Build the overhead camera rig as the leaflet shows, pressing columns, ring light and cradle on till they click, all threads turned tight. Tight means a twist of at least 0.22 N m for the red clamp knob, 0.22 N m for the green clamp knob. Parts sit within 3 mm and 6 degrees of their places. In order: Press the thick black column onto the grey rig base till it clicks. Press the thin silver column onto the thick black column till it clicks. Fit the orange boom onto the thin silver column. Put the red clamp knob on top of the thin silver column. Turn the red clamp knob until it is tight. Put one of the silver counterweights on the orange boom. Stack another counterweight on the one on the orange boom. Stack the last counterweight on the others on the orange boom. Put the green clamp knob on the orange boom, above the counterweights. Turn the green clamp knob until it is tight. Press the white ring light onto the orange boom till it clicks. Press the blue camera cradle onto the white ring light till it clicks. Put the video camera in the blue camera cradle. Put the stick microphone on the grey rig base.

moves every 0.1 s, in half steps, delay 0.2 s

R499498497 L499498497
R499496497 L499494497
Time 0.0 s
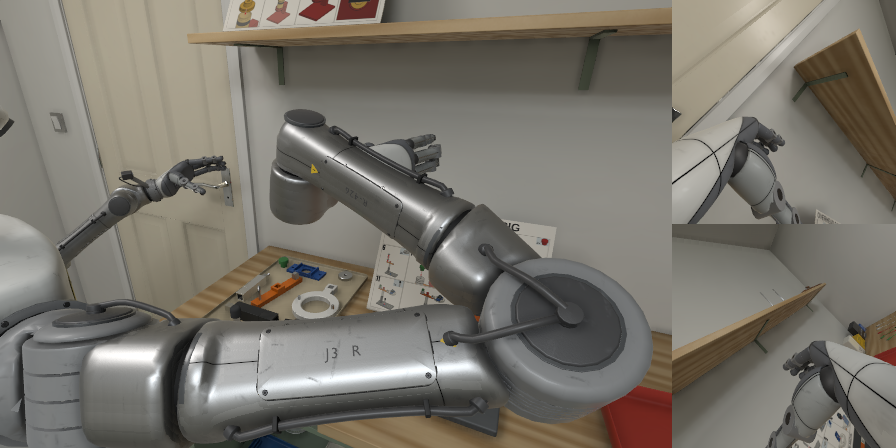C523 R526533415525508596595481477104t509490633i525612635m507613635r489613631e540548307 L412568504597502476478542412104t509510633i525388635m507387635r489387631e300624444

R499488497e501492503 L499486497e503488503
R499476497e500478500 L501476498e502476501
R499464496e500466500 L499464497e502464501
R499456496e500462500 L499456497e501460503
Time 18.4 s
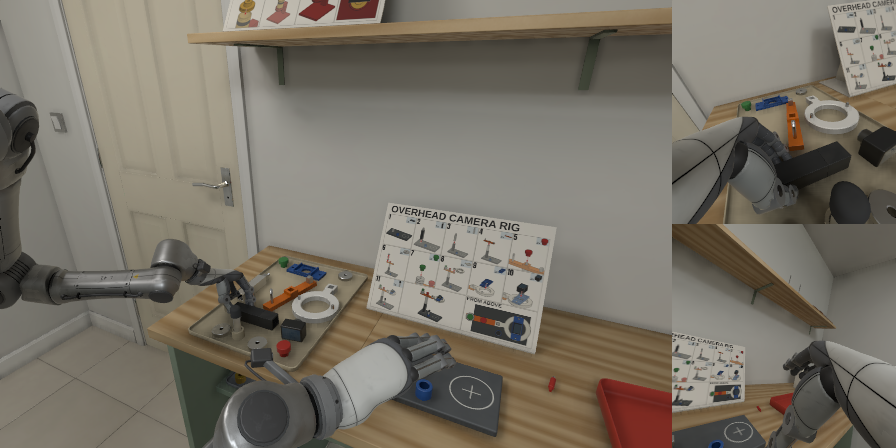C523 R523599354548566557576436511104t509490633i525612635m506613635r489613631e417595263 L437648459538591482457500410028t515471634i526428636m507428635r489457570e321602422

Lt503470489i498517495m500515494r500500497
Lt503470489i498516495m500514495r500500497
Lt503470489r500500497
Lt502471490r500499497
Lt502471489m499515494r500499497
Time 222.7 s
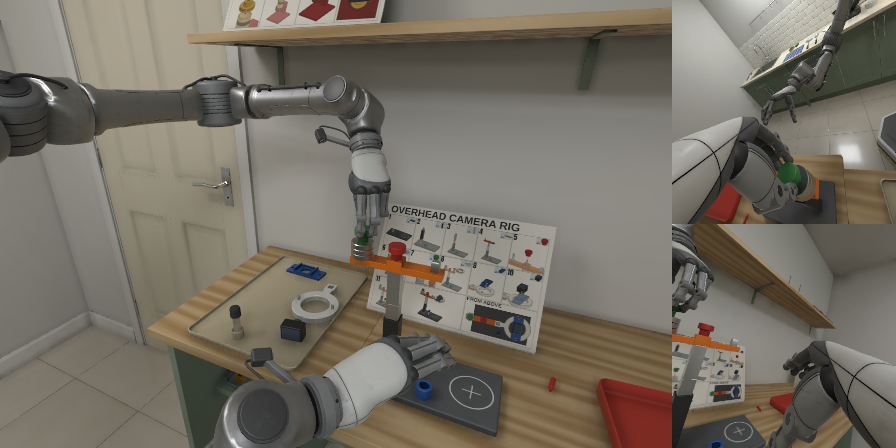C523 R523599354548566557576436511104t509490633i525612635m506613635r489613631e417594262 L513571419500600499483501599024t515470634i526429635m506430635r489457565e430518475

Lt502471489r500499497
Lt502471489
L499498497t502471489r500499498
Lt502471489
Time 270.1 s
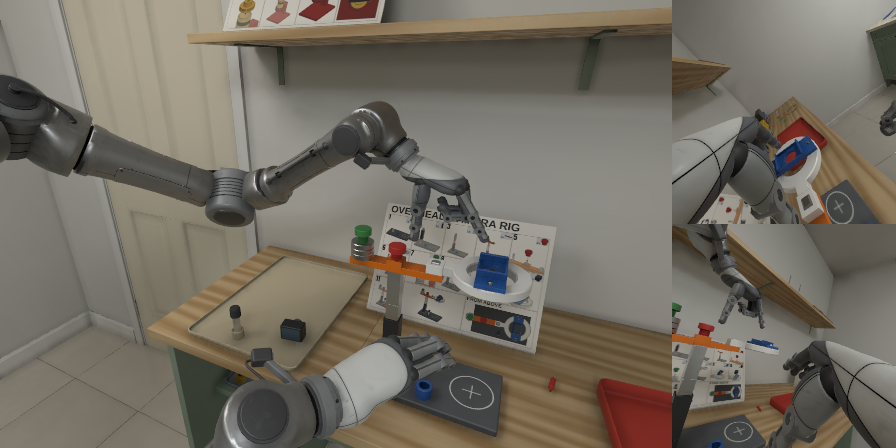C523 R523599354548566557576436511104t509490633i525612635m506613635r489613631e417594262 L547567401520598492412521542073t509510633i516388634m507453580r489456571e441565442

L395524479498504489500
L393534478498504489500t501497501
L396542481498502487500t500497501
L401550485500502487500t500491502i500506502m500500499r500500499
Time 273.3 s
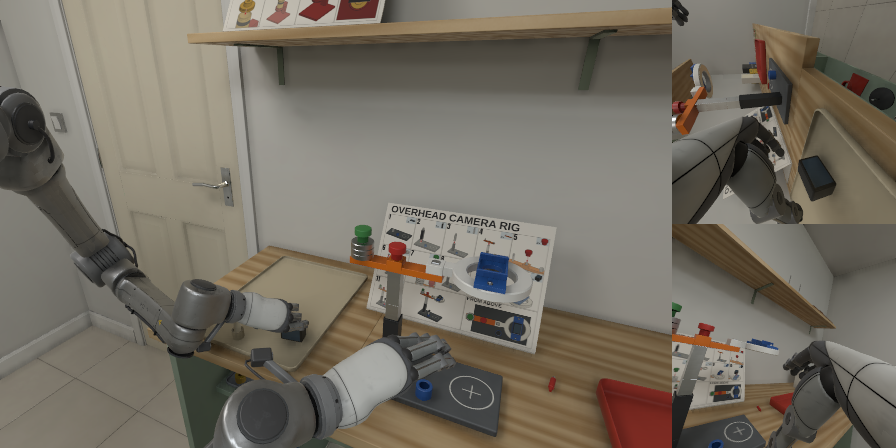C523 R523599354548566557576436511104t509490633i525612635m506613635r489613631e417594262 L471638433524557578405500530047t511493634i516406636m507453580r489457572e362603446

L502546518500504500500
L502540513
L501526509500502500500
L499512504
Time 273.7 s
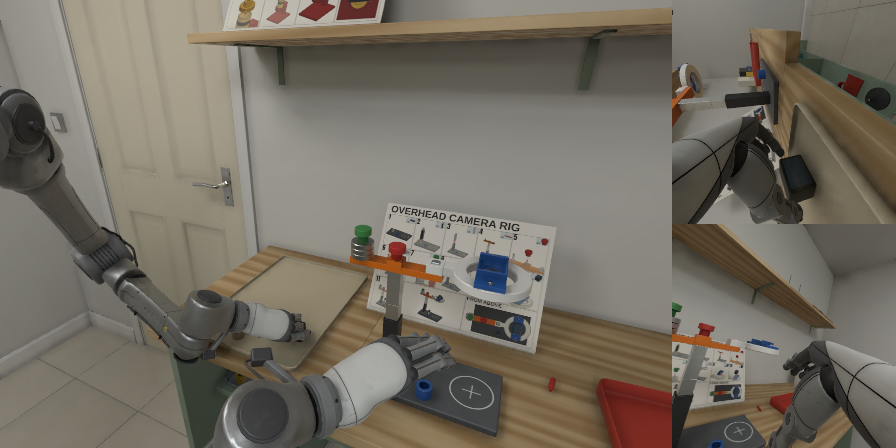C523 R523599354548566557576436511104t509490633i525612635m506613635r489613631e417594262 L472647436526557578405500532047t511493634i516406636m507453580r489457572e361602447

hold
L498498499
Lt500501500
Lt501498500i500504500
hold
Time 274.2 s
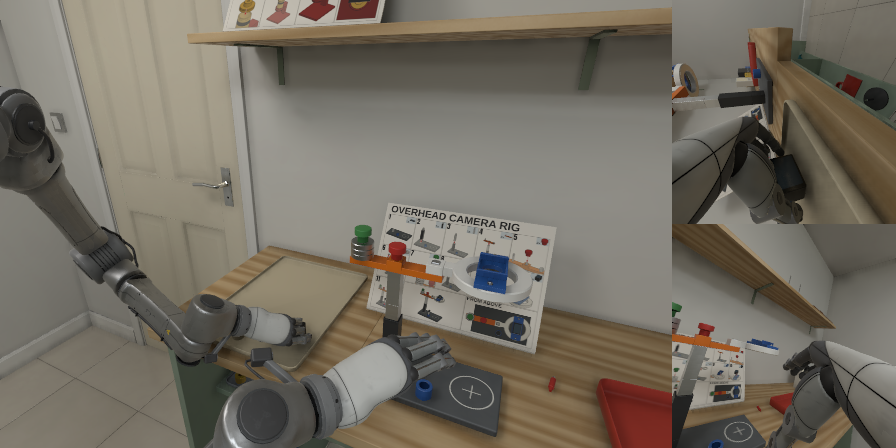C523 R523599354548566557576436511104t509490633i525612635m506613635r489613631e417594262 L472649437526557578405500533047t511493634i516406636m507453580r489457572e361602447

hold
Lt501497500i500504500
Li500504500
Li500504500
Lt501498500i500505500
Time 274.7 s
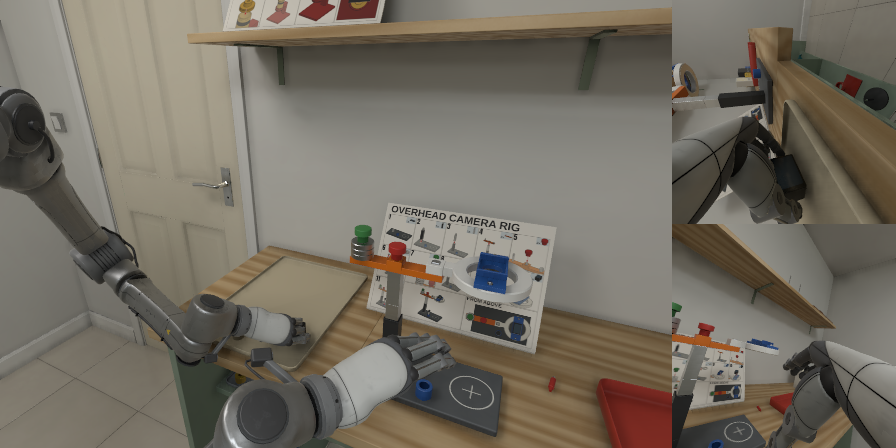C523 R523599354548566557576436511104t509490633i525612635m506613635r489613631e417594262 L472649437526557578405500533041t512489634i516412636m507453580r489457572e361602448

Li500505500
Lt501498500i500505500
Lt501497500i500499500
Lt500502500i500502500
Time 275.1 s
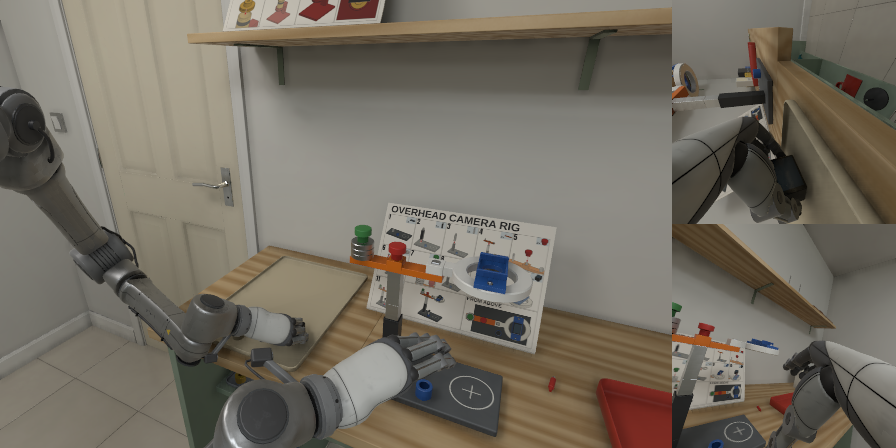C523 R523599354548566557576436511104t509490633i525612635m506613635r489613631e417594262 L472649437526557578405500533037t512487634i516417636m507453580r489457572e361602448

Lt500491499i501512498m500500499r500500498
Lt501480497i502523495m500500496r500500497
Lt502471495i503529492r500500497
Lt502471495m500500497r500500497
Lt502470494i503529492m500500497r500500497
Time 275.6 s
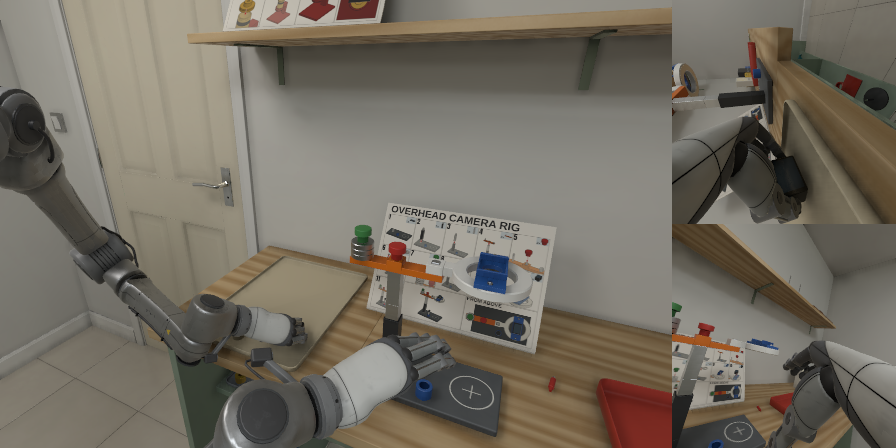C523 R523599354548566557576436511104t509490633i525612635m506613635r489613631e417594262 L472649437526557578405500533034t513486634i516420635m507453577r489456569e361602448

Lt502470494m500500497r500500497
Lt502470494m500500497r500500497
Lt502470494m500500497r500499497
Lt502470494m500500497r500499497
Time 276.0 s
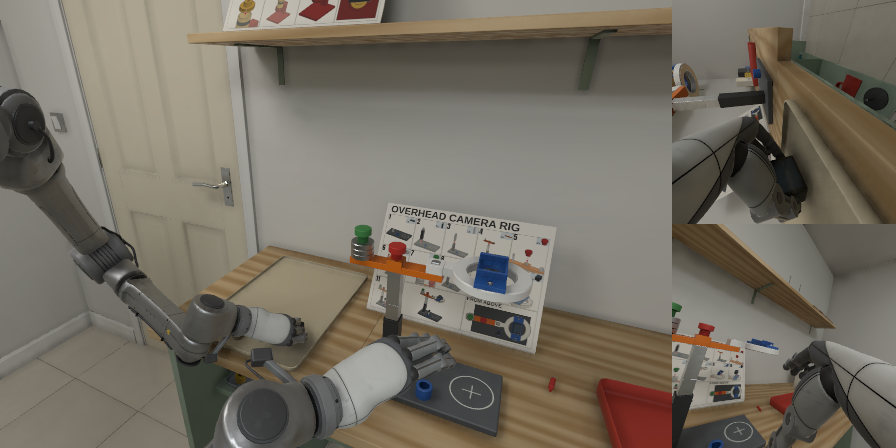C523 R523599354548566557576436511104t509490633i525612635m506613635r489613631e417594262 L472649437526557578405500533034t513486634i515420635m507453573r489456565e361602448

Lt502470494i505529492m500500497r500499497
L500498500t502471494m500500497
Lt501471494m500499497r500499498
Lt501471494
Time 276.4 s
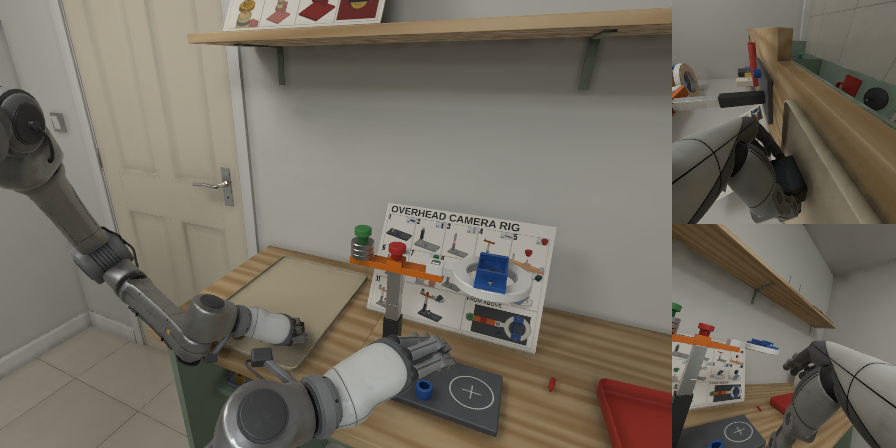C523 R523599354548566557576436511104t509490633i525612635m506613635r489613631e417594262 L472649437526557578405500533034t513486634i517420635m507453570r489455562e361602448

Lt501471494r500498499
Lt502471494
L499486497t502471494
L499462496498498499500t502470494e505494510
L507434486487494494500t502471494e509498505
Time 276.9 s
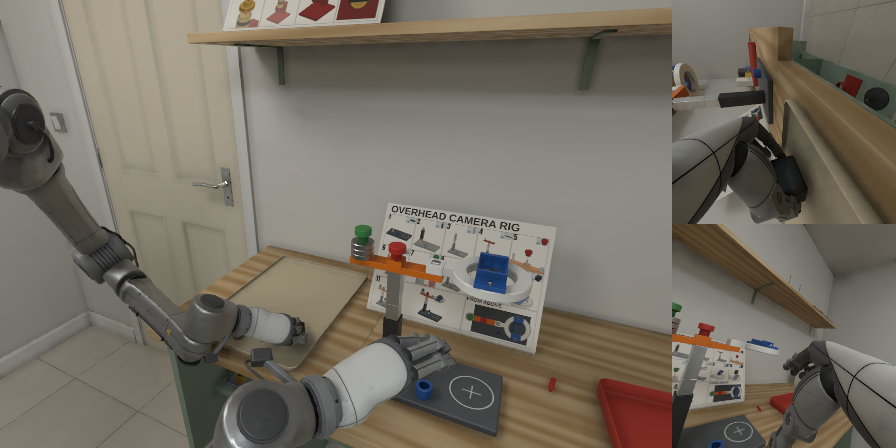C523 R523599354548566557576436511104t509490633i525612635m506613635r489613631e417594263 L472648437526557577405500533034t513486634i517420635m507452568r489453560e361602448

L520410467471488486500t502471494e515508488
L532394450457484479500t502471494e526518469
L542386440449482476500t502471494e537524454
L548386436443480474500t502471494e549528443
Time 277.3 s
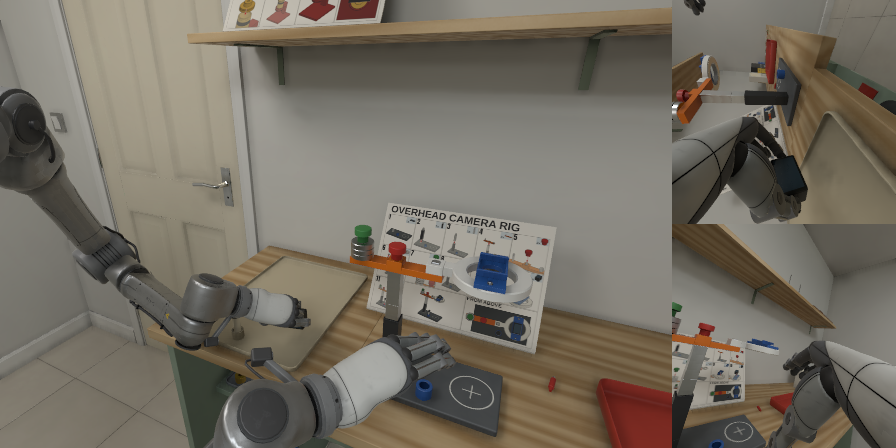C523 R523599354548566557576436511104t509490633i525612635m506613635r489613631e417594262 L478628429527572564404518521034t513486634i517420635m507452568r489453560e363603446

L552390435441480475500t502471494
L556396435440482477500t502471494
L561398434440482479500t502471494
L565402436441480482500t502471494
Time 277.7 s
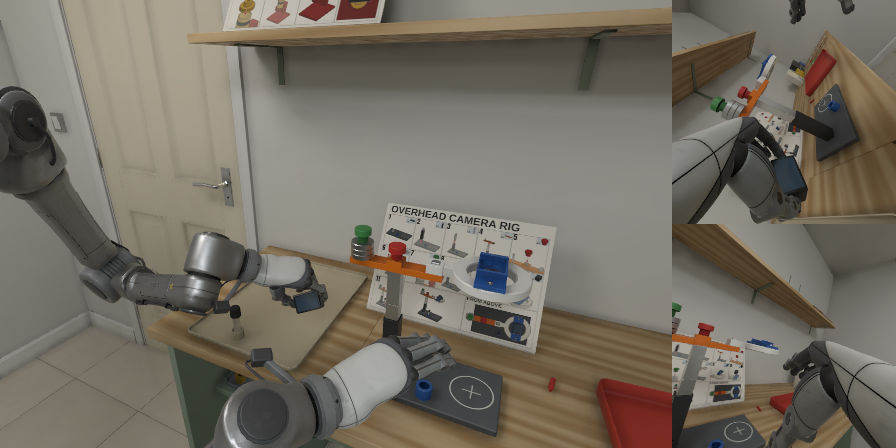C523 R523599354548566557576436511104t509490633i525612635m506613635r489613631e417594262 L490606414535588531408538495034t513486634i517420635m507452568r489453560e376609432

L572404438444478485500t502471494e610492428
L578410440446476490500t502471494e623472458
L584414447451474494500t502471494e629456475
L592418454455472495500t502471494e632444478
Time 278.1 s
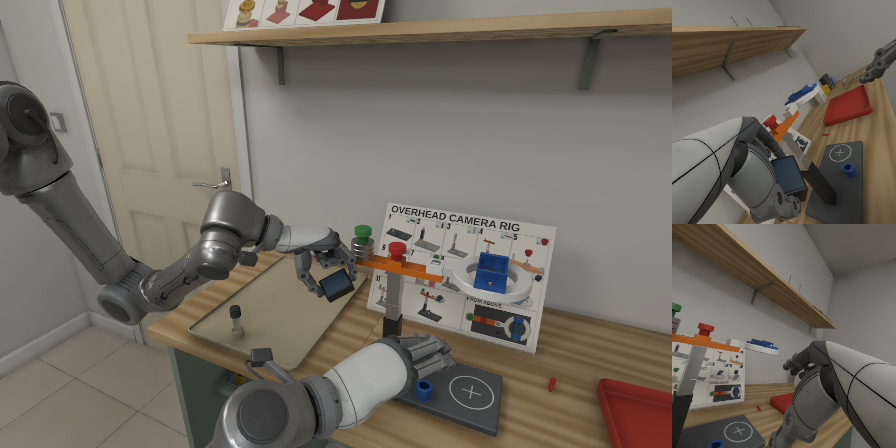C523 R523599354548566557576436511104t509490633i525612635m506613635r489613631e417594262 L505589401540592502414539467034t513486634i517420635m507452568r489453560e399607417

L599420458458470498500t502471494e629434475
L605426466464468500500t502471494e624424467
L609430472468466502500t502471494e617412473
L613438486472464501500t502471494e605408471
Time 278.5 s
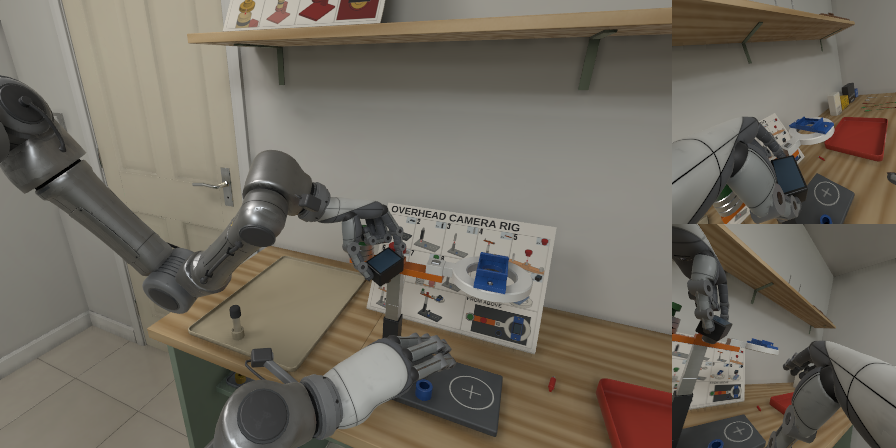C523 R523599354548566557576436511104t509490633i525612635m506613635r489613631e417594262 L530571390543588481427522435034t513486634i517420635m507452568r489453560e426593411

L612448501477464500500t502471494e590410459
L601462507479468499500t502471494e575416467
L587474513484472499500t502471494e560424485
L574488519486476497500t502471494e544436496
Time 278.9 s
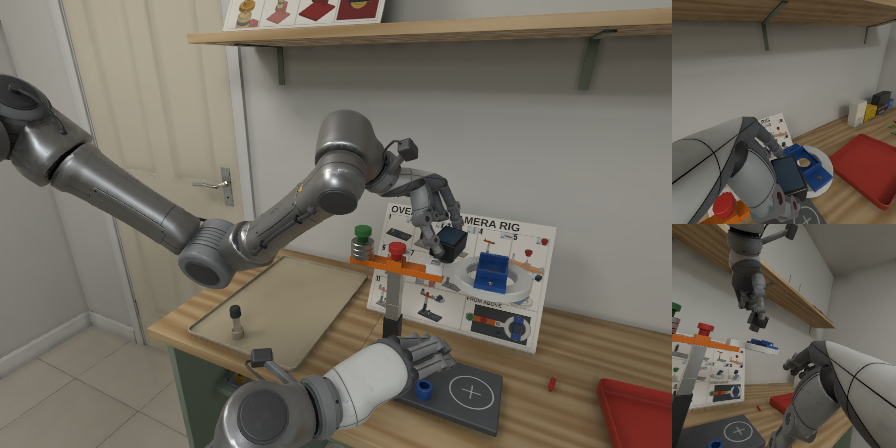C523 R523599354548566557576436510104t509490633i525612635m506613635r489613631e417594262 L553561390547585477446508416034t513486634i517420635m507452568r489453560e446574404

L560504521489482496500t502471494e529454495
L540520518491486497500t502471494
L521530514493490495500t502471494
L508532507497494497500t503471494
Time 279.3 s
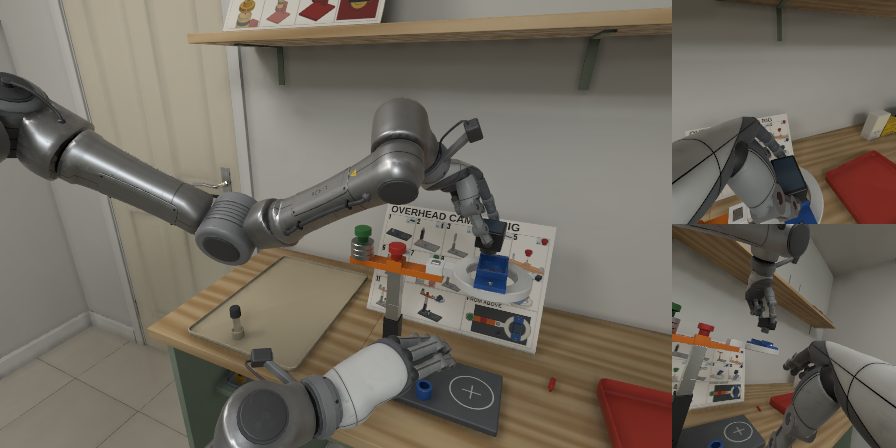C523 R523599354548566557576436511104t509490633i525612635m506613635r489613631e417594262 L566563393551582476457500410034t513486634i517420635m507452568r489453560e453564403

L501530504t503471494
L497520501t503471494
L496510501t503471494
Lt503471494
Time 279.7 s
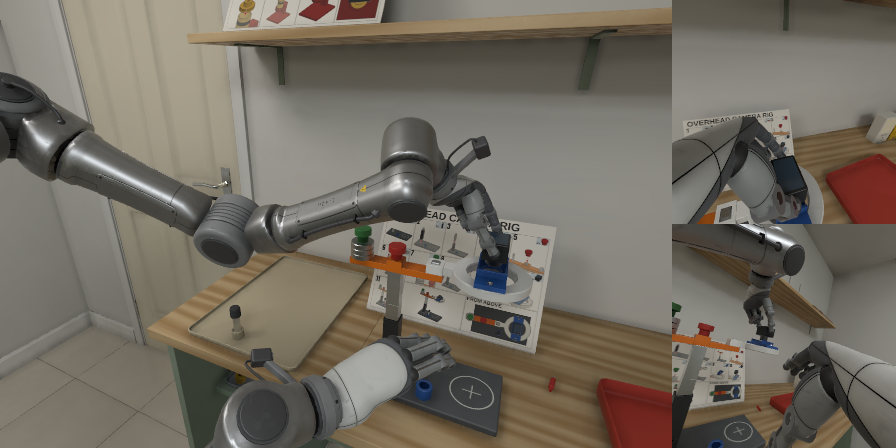C523 R523599354548566557576436511104t509490633i525612635m506613635r489613631e417594262 L567568394552582476458500409034t513486634i517420635m507452568r489453560e452566402

Lt503471494
Lt503471494
Lt503471494
Lt503471494
Lt503471494
Lt503471494
L496496501t503471494
Lt503471494
L496498501t503471494
Lt503471494
Lt503471494
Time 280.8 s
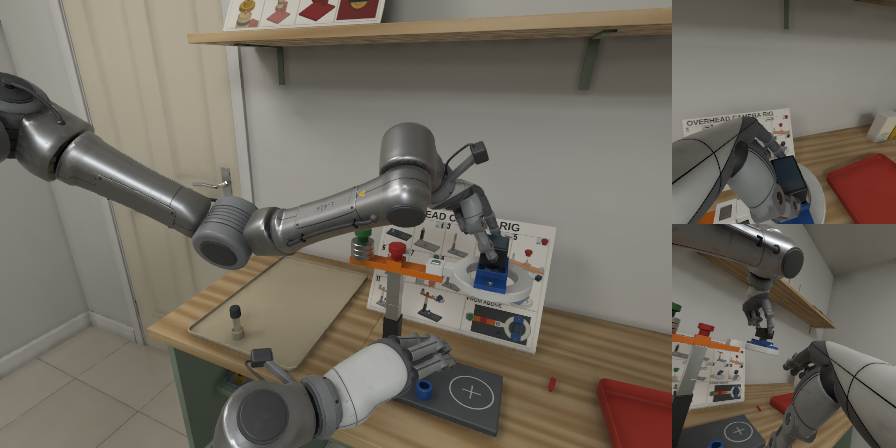C523 R523599354548566557576436511104t509490633i525612635m506613635r489613631e417594262 L566569394552582476458500409034t513486634i517420635m507452568r489453560e451567402

Lt503471494
L498498499503498499500t503471494
L498502499505496498500t503471494
L498506499505498498500t503471494
L498510499t503471494
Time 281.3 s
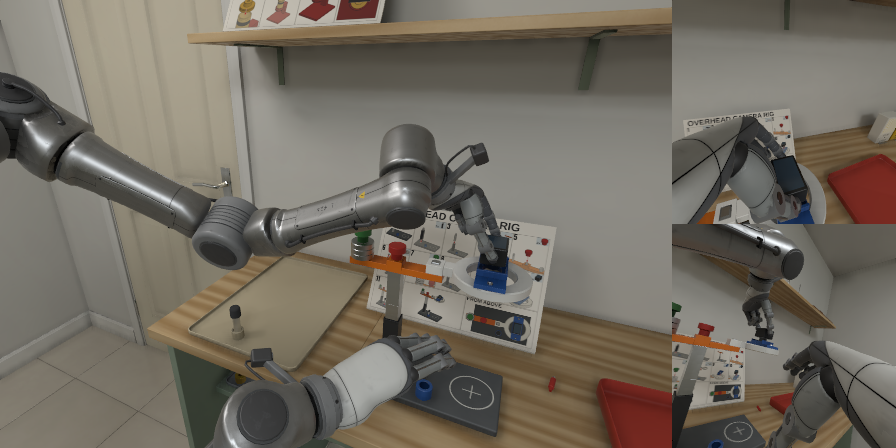C523 R523599354548566557576436511104t509490633i525612635m506613635r489613631e417594262 L567569394554582479460503408034t513486634i517420635m507452568r489453560e451567402

L498508499t503471494
L496506499t503471494
L496502501t503471494
L496500501t504471494
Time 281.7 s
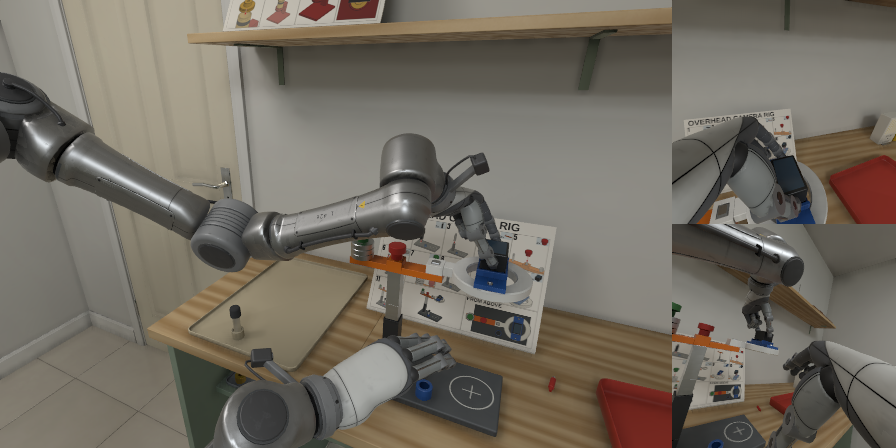C523 R523599354548566557576436511104t509490633i525612635m506613635r489613631e417594262 L567572394554582479460503408034t513486634i517420635m507452568r489453560e451568402

Lt504471494
Lt504471494
Lt504471494
Lt504471494
Lt504471494
L498500499502498501500t504471494
L498502499504496501500t504471494
L499504497t504471494
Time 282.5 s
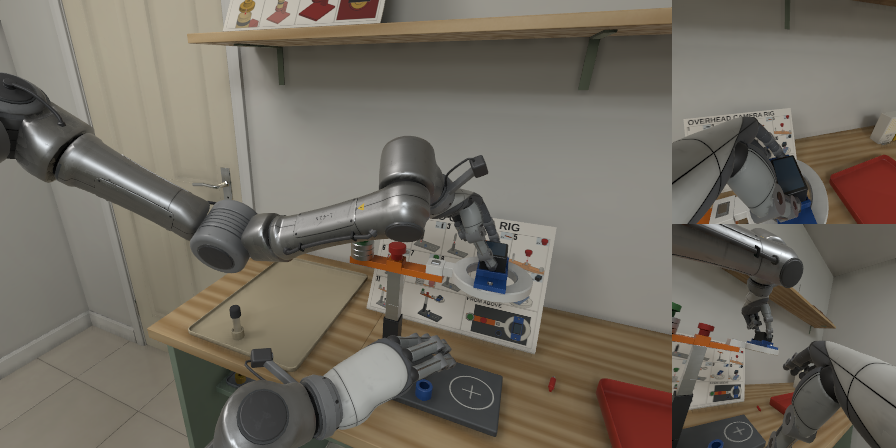C523 R523599354548566557576436511104t509490633i525612635m506613635r489613631e417594262 L567572394554582480460504408034t513486634i517420635m507452568r489453560e451568402

L498504499t503478497i501522495
Lt501492500i500508499
L496498501t500501500i501500500
Li501499500
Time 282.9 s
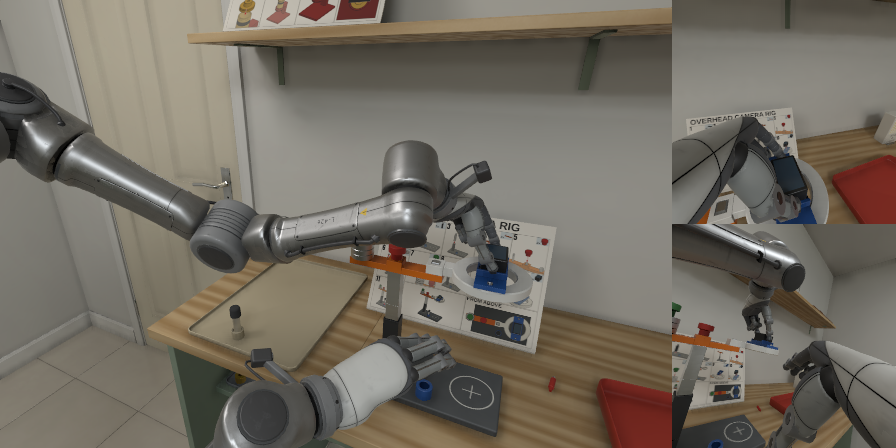C523 R523599354548566557576436511104t509490633i525612635m506613635r489613631e417594262 L567573394554582482461505408035t513486634i516419635m507452568r489453560e451568401

hold
Lt500501500i500499500
Lt499503500i500498500
Lt499506500i500492500m500501504r500501503
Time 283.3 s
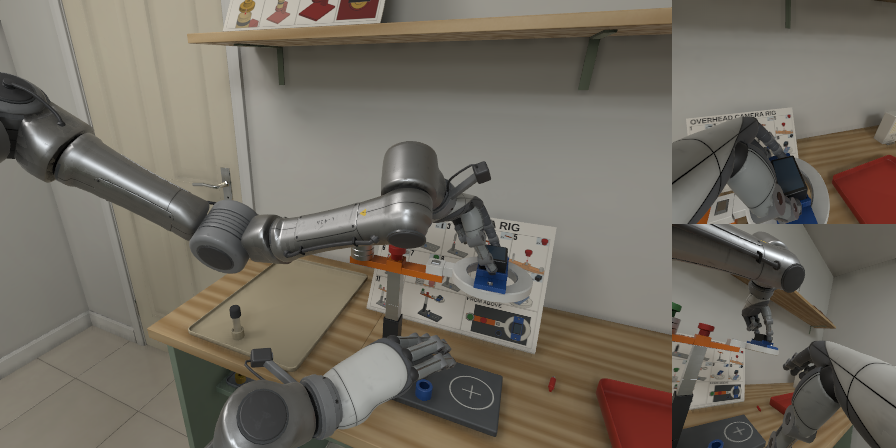C523 R523599354548566557576436511104t509490633i525612635m506613635r489613631e417594262 L567574394554582482461505408037t512488634i517417636m507452568r489453560e451568401

Lt499506500i500490500m500501507r500503506
Lt499503500i499492500m500502508r500503507
Lt500499500m500500507r500502507
Lm500500505r500501505
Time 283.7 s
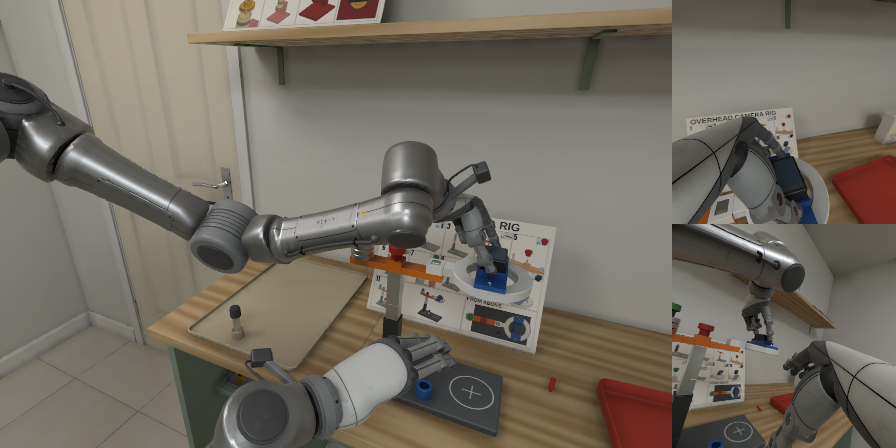C523 R523599354548566557576436511104t509490633i525612635m506613635r489613631e417594262 L567573394554582482461505408047t511493634i517409636m507453573r489455564e451568401

Lm500499504
Lr500500502
hold
hold
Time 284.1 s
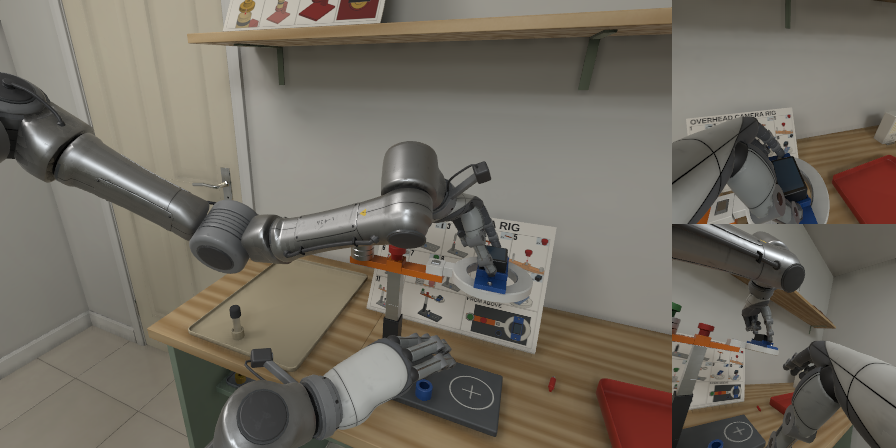C523 R523599354548566557576436511104t509490633i525612635m506613635r489613631e417594262 L567573394554582482461505408046t512492634i516407636m507453580r489457571e451568401

L489474502
L477452507502502501500i500501500
L452440517506506502500t500497500i500503500
L428442526509508503500t500489500i500511500m500500497r500500497e485518537
L410452534514510503500t500499500i500501500m500501500r501500500
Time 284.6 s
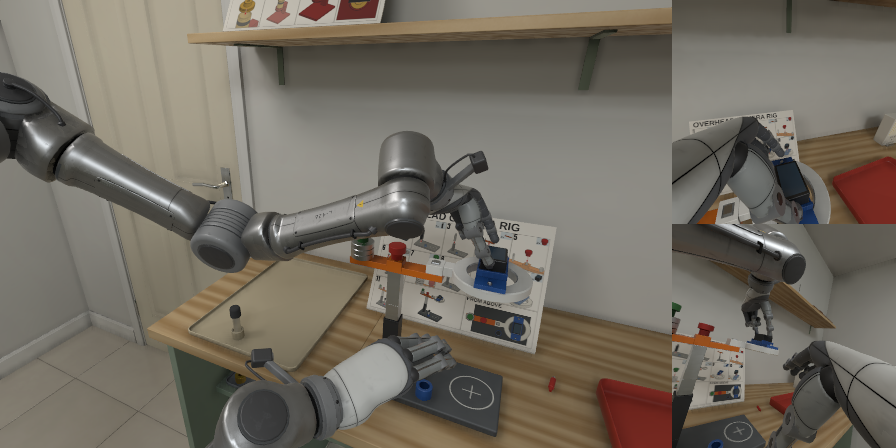C523 R523599354548566557576436511104t509490633i525612635m506613635r489613631e417594262 L564567395553583482460506408046t512492634i516407636m507453580r489457571e450569404

L404464539516512503500t500497500i500504500r501500500
L402478540518514504500t500502500i500497500m500500502r500500502
L400486539518514504500t500501500i500500499e458538555
L396496538520512503500t500501500i500501500e452540560
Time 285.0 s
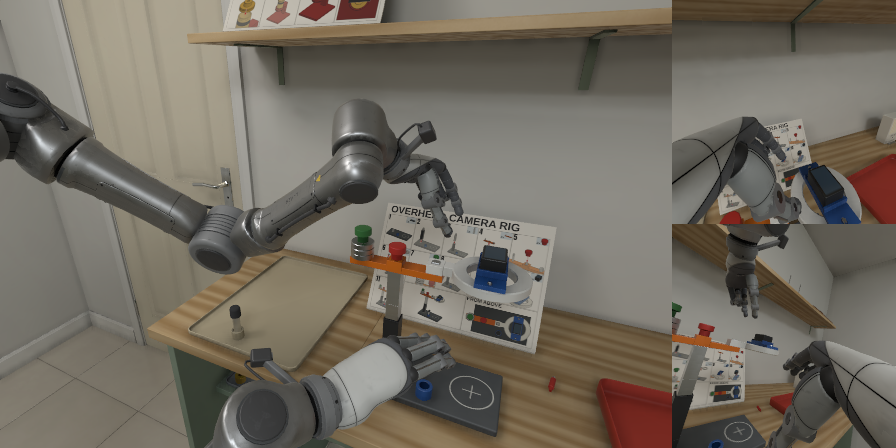C523 R523599354548566557576436511104t509490633i525612635m506613635r489613631e417594262 L542558404551585487452516414038t512487634i516413636m507454580r490457571e443577414

L398506539520512505500t500494499i501509499m500500498r500500498e446538558
L398518539519512507500t500498500i500501500m500500499r500500499e441538556
L400526537521512507500t500497500i500504500e435536554
L403536536520510509500t500489499i500510499m500500498r500500499e430536554
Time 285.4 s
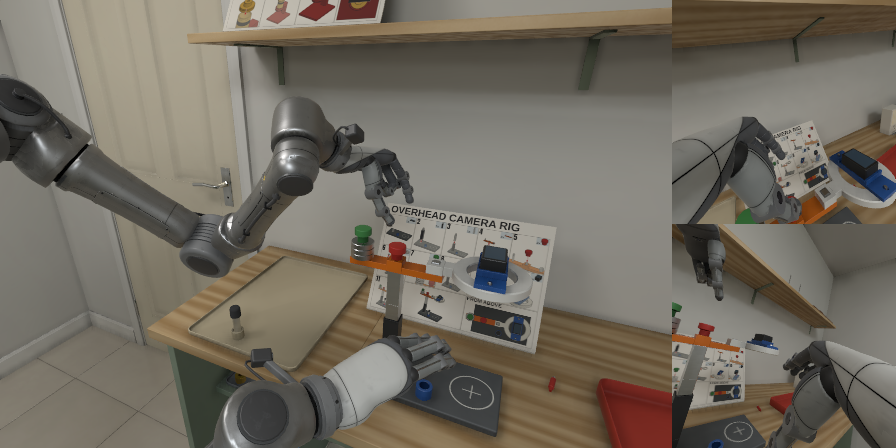C523 R523599354548566557576436511104t509490633i525612635m506613635r489613631e417594262 L520559413548588495444526421033t513484634i517418635m507453579r489457570e431586426

L406544533519510513500t500499500i500501500m500500501r500500501e427530551
L409552530520510515500t499500500i500499500e426528549
L412556529519510517500t500502501e424524548
L415560526518510521500e423520545
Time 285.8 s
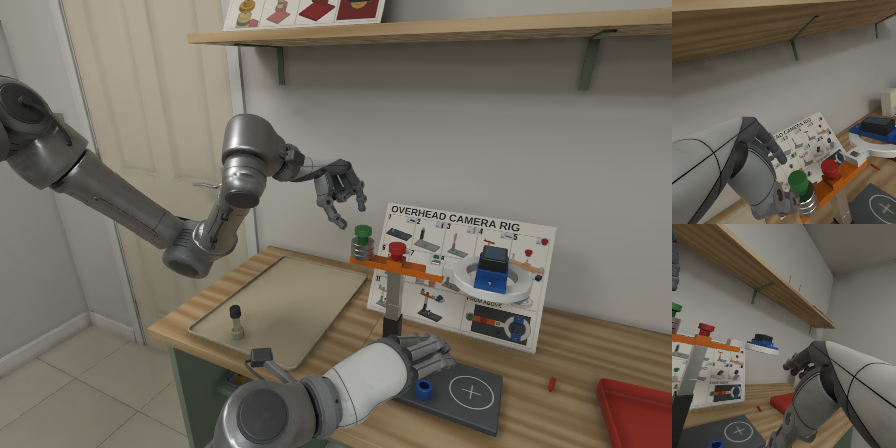C523 R523599354548566557576436511104t509490633i525612635m506613635r489613631e417594262 L500568420541591505436533430029t513481634i517419635m507453580r489457571e414593438

L418564524519510524500t500499500i500501500
L418568522518510527500t500497499i500502500
L419570521517510529500t501490498i501508499m500500498r500500498
L423568520515510529500t501498500i500501500m500500501r500500501e428502537
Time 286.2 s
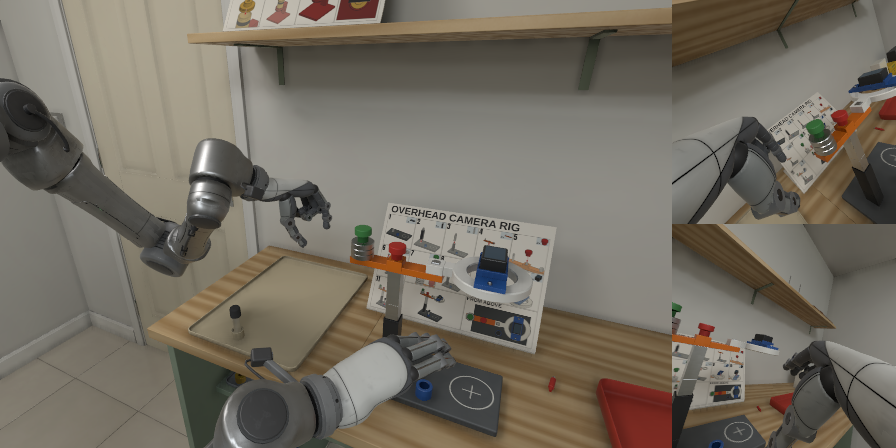C523 R523599354548566557576436511104t509490633i525612635m506613635r489613631e417594262 L484580426529595514428532439029t513481634i517419635m507453580r489457571e397597447

L424570518515512529500t500494500i500505500m500500499r500500499e428496537
L422570517515512531500t499503501i499498501m500500501r500500501e430494531
L422570517515510531500t500495499i500506499m500500499r500500499e434494526
L425566514513510530500t499503500i499498500m500500501r500500501e439492523
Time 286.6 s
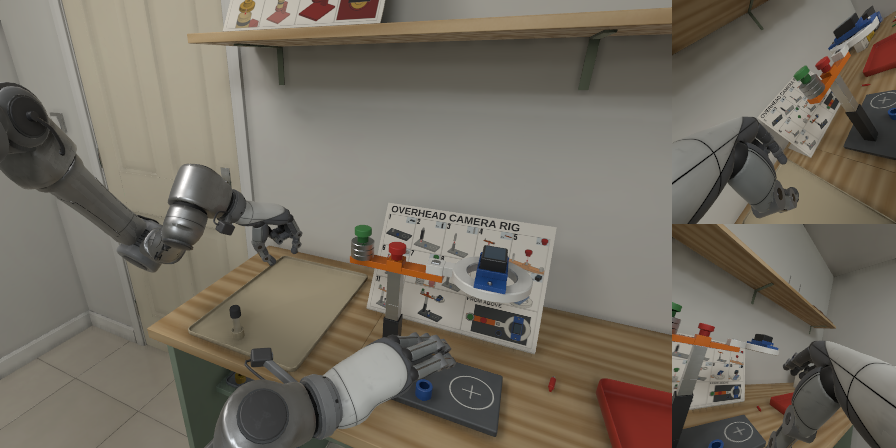C523 R523599354548566557576436511104t509490633i525612635m506613635r489613631e417594262 L464598431508596525416520450020t514475634i517423635m507453579r489457571e380597454

L428560513512510527500e443490523
L435552509511510523500e449488518
L444544510510508520500e457488515
L451538506507506517500i500499500e462490512
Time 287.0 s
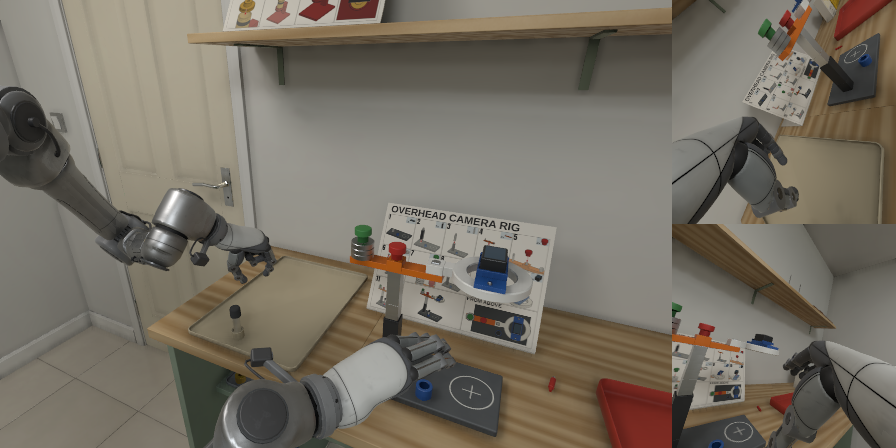C523 R523599354548566557576436511104t509490633i525612635m506613635r489613631e417594262 L450610435493594533410509457023t514477634i516422635m507453580r489457571e366595459

L458534505504506512500e469492510
L473528503504504508500e477494507
L486524504e485496501
L496516501
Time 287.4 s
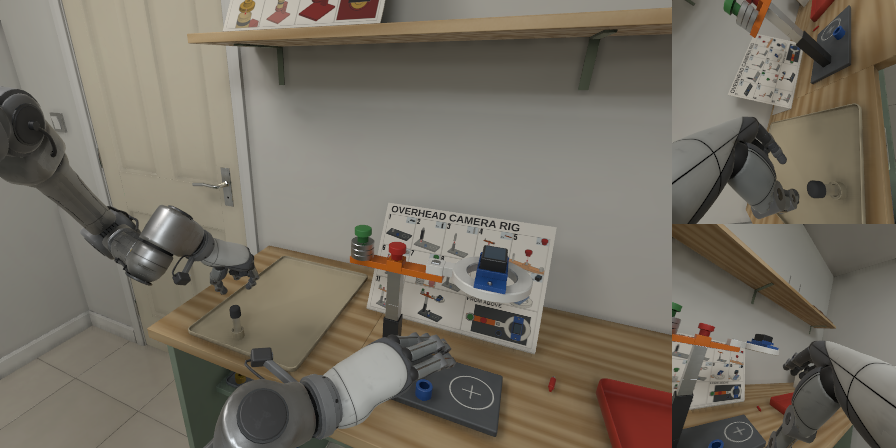C523 R523599354548566557576436511104t509490633i525612635m506613635r489613631e417594262 L440618436485591539408501462024t514477634i516421635m507453580r489457572e359593462

hold
hold
L496498499
hold
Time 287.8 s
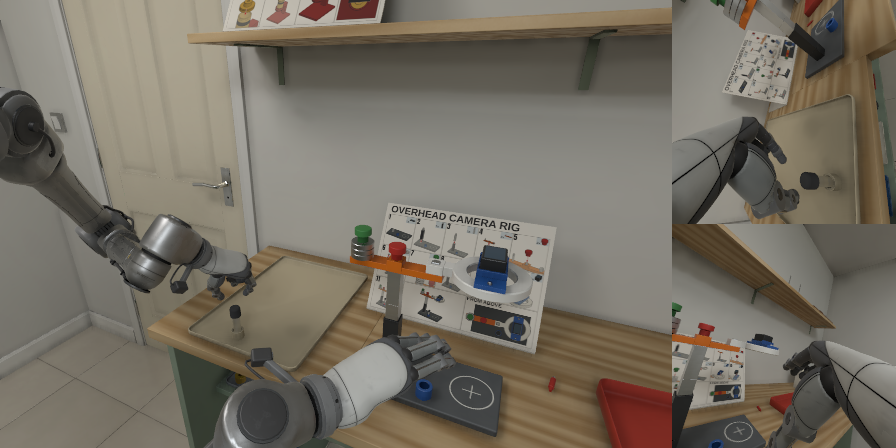C523 R523599354548566557576436511104t509490633i525612635m506613635r489613631e417594263 L440621437484591539407500462025t514478634i516421635m507453580r489457572e357592462

hold
hold
hold
L501498498
L501498496
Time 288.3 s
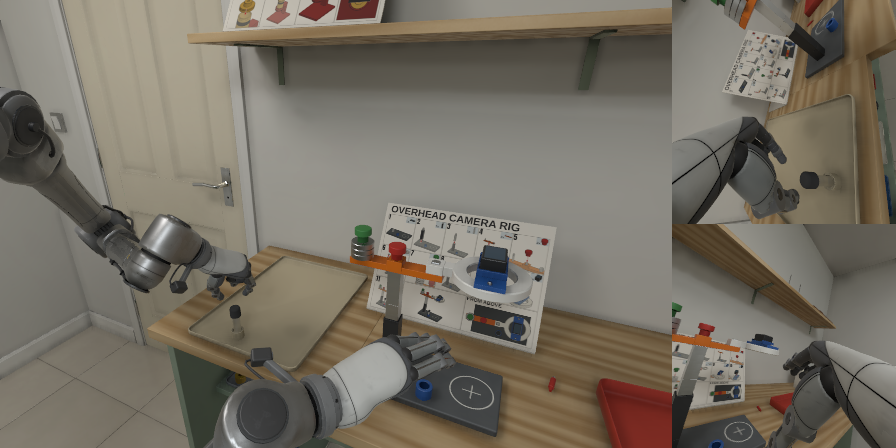C523 R523599354548566557576436511104t509490633i525612635m506613635r489613631e417594263 L439621437484591539408500462025t514478634i516421635m507453580r489457572e357592462

hold
hold
hold
L496518501
L495536502
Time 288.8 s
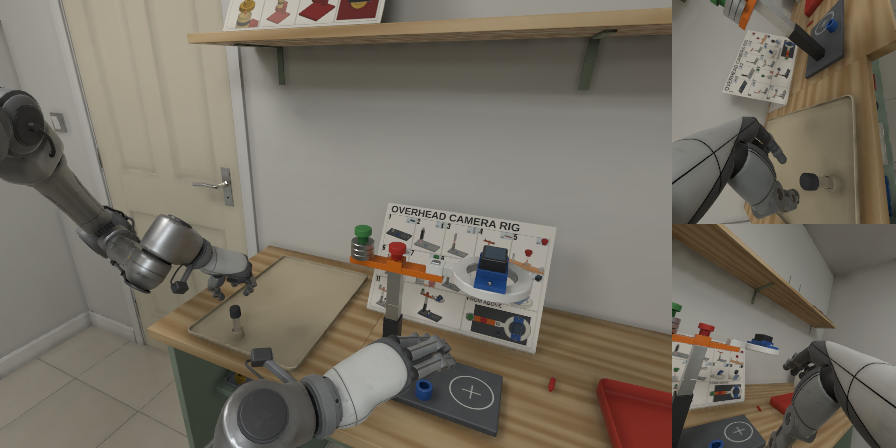C523 R523599354548566557576436511104t509490633i525612635m506613635r489613631e417594263 L440621437484591539408500462025t514478634i516421635m507453580r489457572e357592461

L494546504500502500500
L494548506
L494542504
L497528503501500498500e495498502
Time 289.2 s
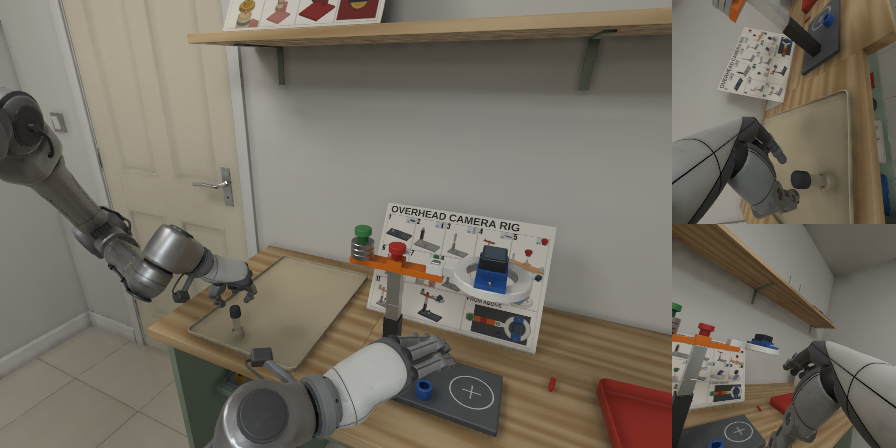C523 R523599354548566557576436511104t509490633i525612635m506613635r489613631e417594262 L439631438484591539407499463025t514478634i516421635m507453580r489457572e353592461

L497514501
hold
hold
Lt500499500i500501500
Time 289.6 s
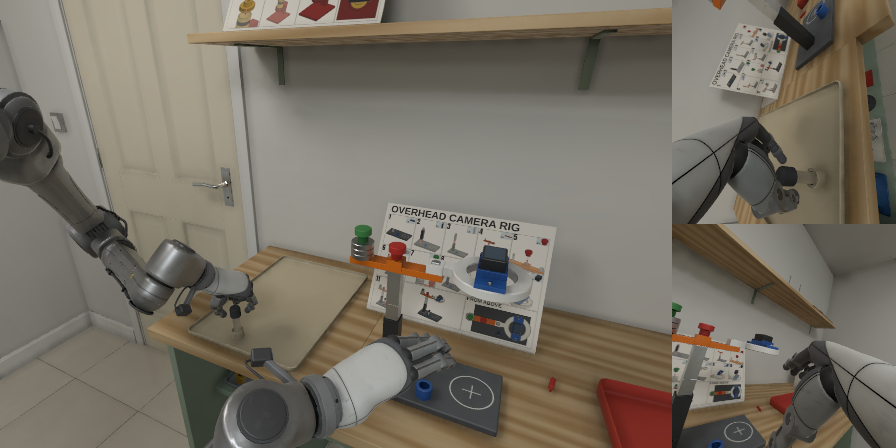C523 R523599354548566557576436511104t509490633i525612635m506613635r489613631e417594262 L439635439484590540407500463025t514478634i516421635m507453580r489457572e352592461

Lt501496500i500504500
hold
Lt501496500i500504500
Lt501497500i500504500
Li500504500
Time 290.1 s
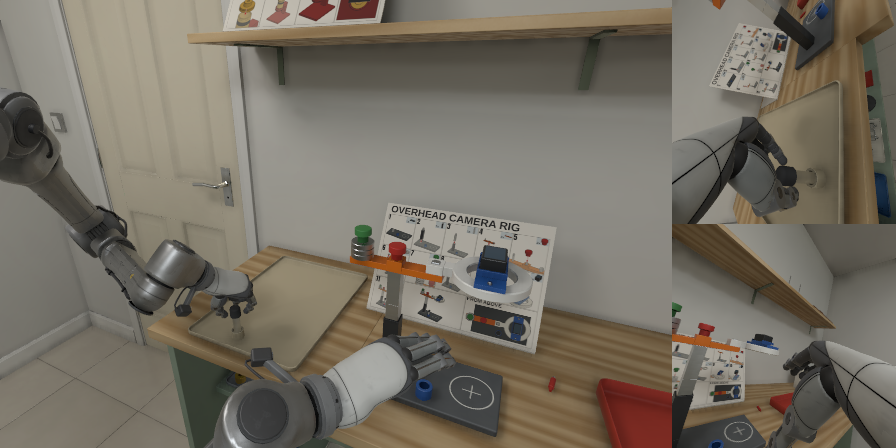C523 R523599354548566557576436511104t509490633i525612635m506613635r489613631e417594262 L439635439484591539407500463018t515473634i516425635m507453580r489457572e352592461

Lt501497500i500504500
Li500504500
Lt501497500i500505500
Lt500497500i500505500
Li500505500
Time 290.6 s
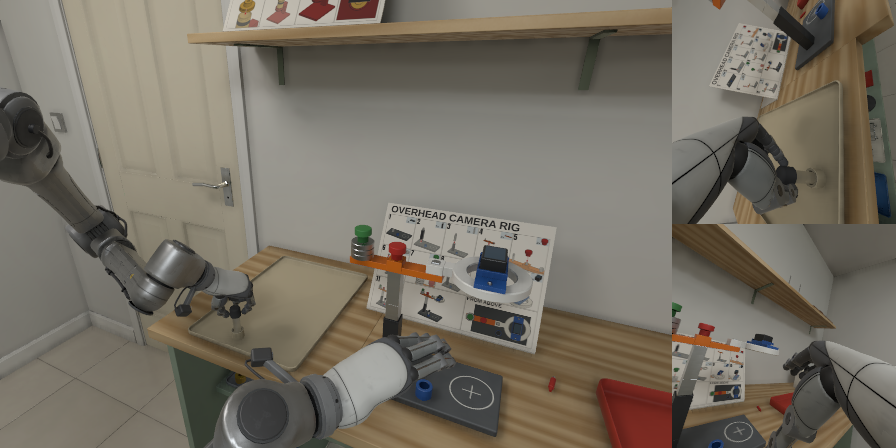C523 R523599354548566557576436511104t509490633i525612635m506613635r489613631e417594262 L439635439484591539407500463013t515470634i517429635m507453580r489457572e352592461

Li500504499r500500499
Lt501490498i502510497m500500497r500500497
Lt501484495i502515494
Lt501483495i502515495m500500496r500500497
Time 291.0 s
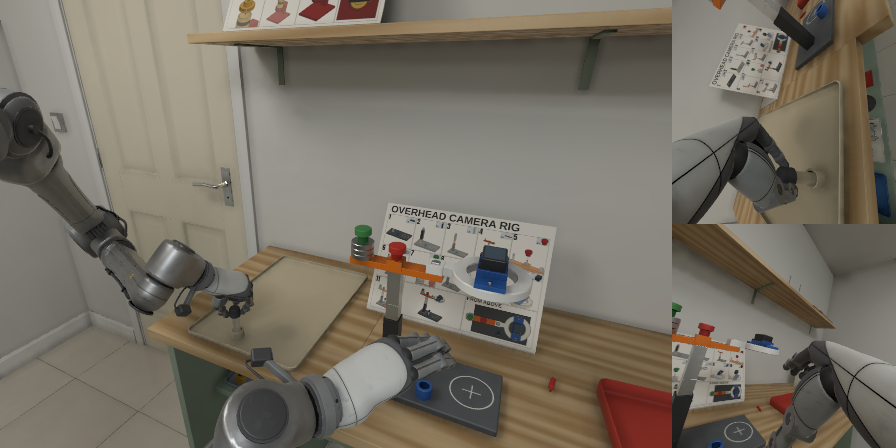C523 R523599354548566557576436511104t509490633i525612635m506613635r489613631e417594262 L439635439484591539407500463011t515470634i517433635m507453580r489457571e352592461

Lt501482495i502516495m500500497r500500497
Lt502482495m500500497r500500497
Lt502483495m500500497r500500497
Lt501483495m500500497r500499497
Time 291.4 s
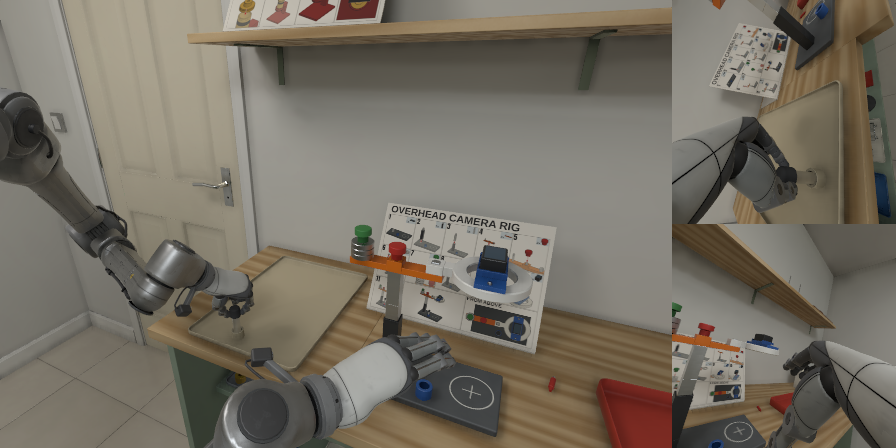C523 R523599354548566557576436511104t509490633i525612635m506613635r489613631e417594262 L439635439484591539407500463010t515469634i517433635m507453575r489457567e352592461

L499494497t501483495m500500497r500499497
L499472497t501483495m500500497r500499497
L503454492498502499500t501483495m500500497r500499497
L527460471492512493500t501483495m500500497
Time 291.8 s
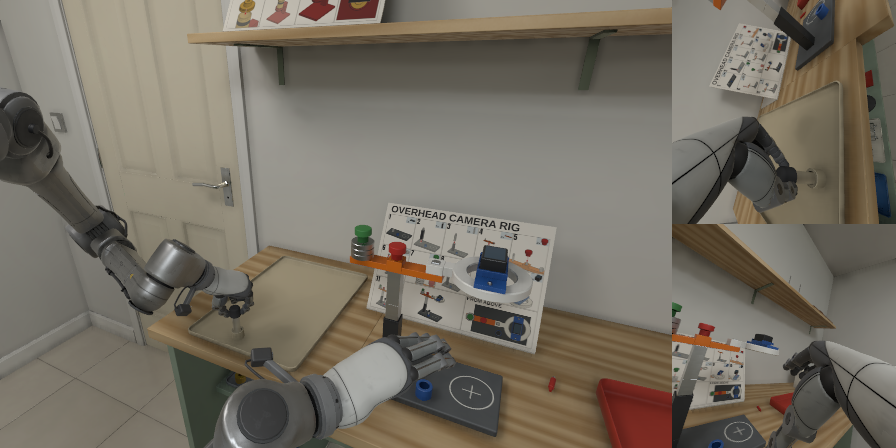C523 R523599354548566557576436511104t509490633i525612635m506613635r489613631e417594262 L439633439484591539407500463010t515468634i517433635m507453572r489456563e352592461

L556476447486526485500t501483495m500499497r500499499
L581484431477538475500t501483495r500498499e532494511
L597484428471544467500t501483495e529486521
L604478432472544465500t501483495e533484520
